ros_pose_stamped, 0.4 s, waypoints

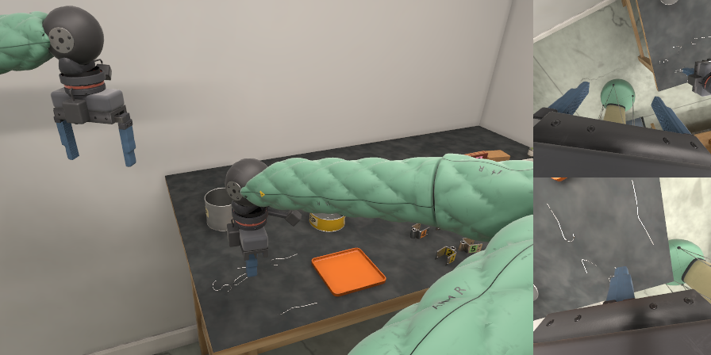R 679 -191 77, 0 0 -100, -89 -45 0, 0. L 637 79 329, 0 0 -100, 0 -100 0, 110. Camera 83 -378 631, 85 22 -47, 25 -97 -1
right_pose: {position: {x: 0.6794, y: -0.1906, z: 0.0769}, orientation: {x: -0.852, y: 0.524, z: 0.002, w: 0.001}}
right_gripper: {position: 0.0000}
left_pose: {position: {x: 0.6366, y: 0.0790, z: 0.3290}, orientation: {x: -1.000, y: 0.000, z: 0.001, w: 0.001}}
left_gripper: {position: 0.1100}

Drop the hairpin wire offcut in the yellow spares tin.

right_pose: {position: {x: 0.6811, y: -0.1919, z: 0.0789}, orientation: {x: -0.852, y: 0.524, z: 0.000, w: 0.000}}
right_gripper: {position: 0.0010}
left_pose: {position: {x: 0.6365, y: 0.0789, z: 0.3290}, orientation: {x: -1.000, y: 0.000, z: 0.001, w: 0.000}}
